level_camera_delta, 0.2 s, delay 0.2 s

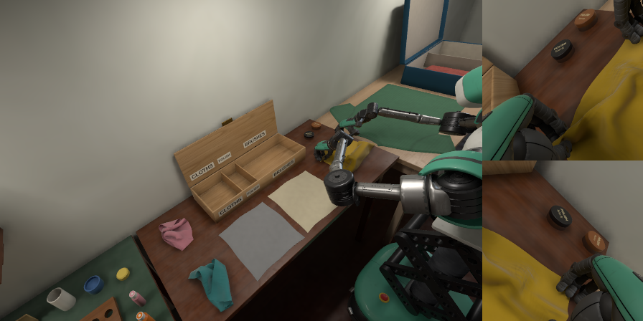R 441 877 1109, -2 100 1, -75 -2 66, 37, tips 15 21 124, 21 74 125, 4 74 125, -13 71 122, -28 73 110. L 302 876 962, 0 100 1, 49 1 -87, 0, tips 15 -45 122, 20 -58 125, 4 -55 124, -12 -52 122, -27 -54 109. Base. Camera 1692, -10 65 75, 99 15 0

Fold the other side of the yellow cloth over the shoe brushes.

R503504496500500500468t502523495i500487498m500491499r500495500l501495500 L500501501t502488495i499513495m500503499r500500500l500500500 B500500500
